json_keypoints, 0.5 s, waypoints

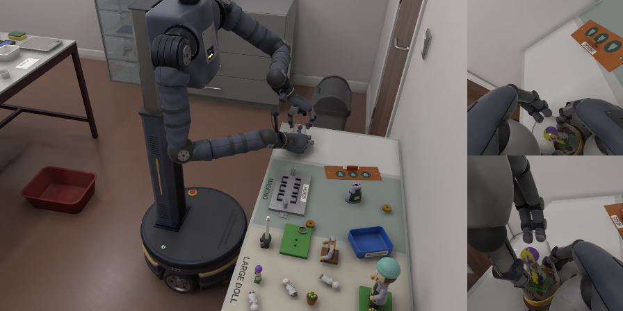R 463 47 17, -2 77 -64, 99 8 6, 50, tips 16 11 124, 24 75 125, 7 77 126, -10 43 56, -22 42 51. L 462 47 92, 0 0 -100, -96 -27 0, 47, tips 16 -15 124, 24 -77 126, 6 -78 126, -10 -43 56, -22 -42 51. Base. Camera 584 -1325 986, -22 76 -61, 96 28 0
{"right": {"points": [466.0, -45.3, 93.4, 428.8, 44.2, 14.6, 498.2, 49.8, 19.0], "thumb": [15.6, 11.3, 124.4], "index": [23.8, 75.0, 125.3], "middle": [7.1, 77.1, 125.5], "ring": [-9.9, 43.0, 56.2], "little": [-21.8, 41.7, 51.1]}, "left": {"points": [461.7, 46.9, 212.2, 429.4, 37.8, 92.2, 494.1, 55.7, 92.2], "thumb": [15.5, -15.4, 124.4], "index": [24.2, -77.1, 125.6], "middle": [6.1, -77.8, 125.6], "ring": [-9.7, -43.1, 55.8], "little": [-21.8, -41.6, 51.1]}, "base": [0.0, 0.0, 0.000]}

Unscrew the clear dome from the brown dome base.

{"right": {"points": [466.2, -46.2, 90.7, 436.6, 44.4, 12.8, 490.7, 48.2, 15.7], "thumb": [16.6, 30.4, 122.3], "index": [22.9, 66.0, 124.2], "middle": [6.2, 66.3, 123.4], "ring": [-10.0, 43.2, 56.1], "little": [-21.4, 41.7, 51.1]}, "left": {"points": [462.0, 47.4, 211.0, 428.0, 70.9, 91.0, 495.3, 23.7, 90.9], "thumb": [15.0, -7.6, 124.4], "index": [24.2, -85.5, 125.6], "middle": [6.1, -84.8, 125.6], "ring": [-9.6, -40.3, 61.2], "little": [-20.9, -39.0, 56.7]}, "base": [-0.1, 0.0, -0.001]}
